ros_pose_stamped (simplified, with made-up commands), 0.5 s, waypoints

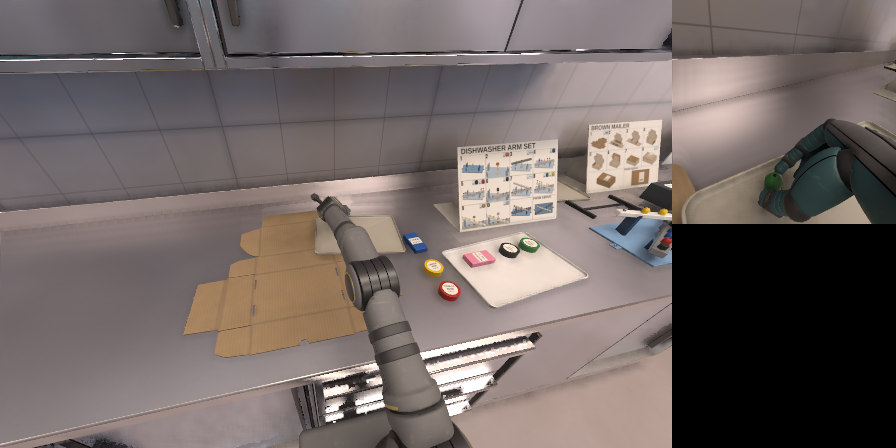R 762 -6 18, 52 24 -82, 42 -91 0, 11, tips 13 23 104, 13 56 106, 5 36 62. Base. Camera 26 142 564, 78 -16 -61, -20 -98 0
pose: {position: {x: 0.7622, y: -0.0065, z: 0.0180}, orientation: {x: -0.931, y: -0.208, z: -0.293, w: 0.063}}
gripper: {position: 0.0105}
thumb: {thumb_x: 0.0126, thumb_y: 0.0228, thumb_z: 0.1043}
index: {index_x: 0.0127, index_y: 0.0555, index_z: 0.1057}
middle: {middle_x: 0.0050, middle_y: 0.0363, middle_z: 0.0623}
base: {forward: 0.0000, left: 0.0000, turn_left: 0.000}

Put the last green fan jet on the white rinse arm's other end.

pose: {position: {x: 0.7626, y: -0.0069, z: 0.0160}, orientation: {x: -0.932, y: -0.203, z: -0.295, w: 0.062}}
gripper: {position: 0.0000}
thumb: {thumb_x: 0.0127, thumb_y: 0.0311, thumb_z: 0.1025}
index: {index_x: 0.0137, index_y: 0.0453, index_z: 0.1028}
middle: {middle_x: 0.0050, middle_y: 0.0364, middle_z: 0.0593}
base: {forward: 0.0001, left: 0.0004, turn_left: 0.000}
